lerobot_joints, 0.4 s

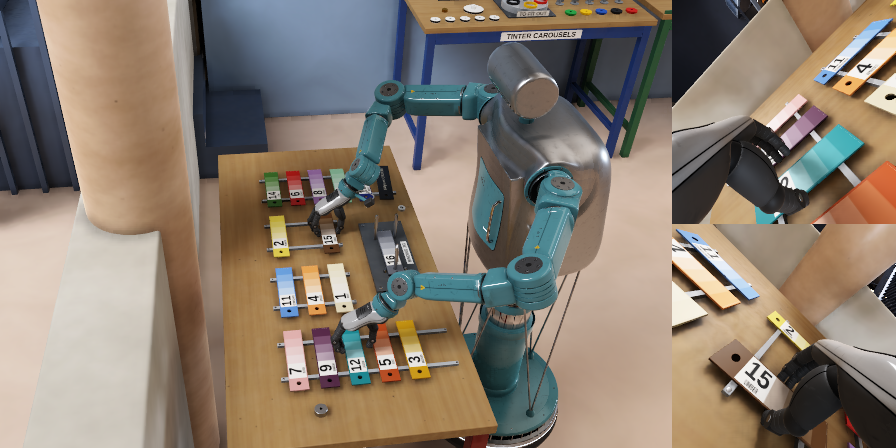R joints 90 31 -105 98 42 -63 85, 561 -123 16, 0 0 -100, 100 0 0, 41, tips 15 18 124, 21 74 125, 4 74 125. L joints 98 63 -111 98 56 -42 53, 563 357 43, 0 1 -100, -100 1 0, 51, tips 15 -14 125, 21 -80 125, 4 -80 125. Torso joints 296. Base. Camera 822 1532 1333, -13 -78 -61, -99 15 2
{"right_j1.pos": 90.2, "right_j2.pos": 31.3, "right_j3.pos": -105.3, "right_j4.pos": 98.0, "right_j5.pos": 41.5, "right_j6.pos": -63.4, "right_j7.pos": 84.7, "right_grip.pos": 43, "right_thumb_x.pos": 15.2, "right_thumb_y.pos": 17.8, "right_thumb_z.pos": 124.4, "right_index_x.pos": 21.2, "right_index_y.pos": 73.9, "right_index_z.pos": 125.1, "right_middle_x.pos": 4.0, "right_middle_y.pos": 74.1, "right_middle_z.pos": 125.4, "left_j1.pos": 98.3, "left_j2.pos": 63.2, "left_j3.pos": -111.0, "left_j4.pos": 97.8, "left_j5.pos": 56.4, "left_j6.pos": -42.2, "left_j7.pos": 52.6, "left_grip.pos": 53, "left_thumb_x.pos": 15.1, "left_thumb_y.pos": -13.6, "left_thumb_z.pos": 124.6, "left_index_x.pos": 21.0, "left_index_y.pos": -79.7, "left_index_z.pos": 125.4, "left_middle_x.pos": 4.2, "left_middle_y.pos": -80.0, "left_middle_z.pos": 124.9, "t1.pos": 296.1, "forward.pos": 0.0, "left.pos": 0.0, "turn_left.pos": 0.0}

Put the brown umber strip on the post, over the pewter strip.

{"right_j1.pos": 90.7, "right_j2.pos": 31.5, "right_j3.pos": -105.1, "right_j4.pos": 98.5, "right_j5.pos": 42.1, "right_j6.pos": -63.8, "right_j7.pos": 84.4, "right_grip.pos": 27, "right_thumb_x.pos": 16.3, "right_thumb_y.pos": 34.6, "right_thumb_z.pos": 121.3, "right_index_x.pos": 21.1, "right_index_y.pos": 63.0, "right_index_z.pos": 123.2, "right_middle_x.pos": 3.9, "right_middle_y.pos": 67.2, "right_middle_z.pos": 123.4, "left_j1.pos": 98.3, "left_j2.pos": 63.3, "left_j3.pos": -111.0, "left_j4.pos": 97.8, "left_j5.pos": 56.4, "left_j6.pos": -42.2, "left_j7.pos": 52.6, "left_grip.pos": 53, "left_thumb_x.pos": 15.1, "left_thumb_y.pos": -13.9, "left_thumb_z.pos": 124.6, "left_index_x.pos": 20.8, "left_index_y.pos": -80.2, "left_index_z.pos": 125.2, "left_middle_x.pos": 4.2, "left_middle_y.pos": -80.1, "left_middle_z.pos": 124.8, "t1.pos": 296.1, "forward.pos": 0.0, "left.pos": 0.0, "turn_left.pos": 0.0}
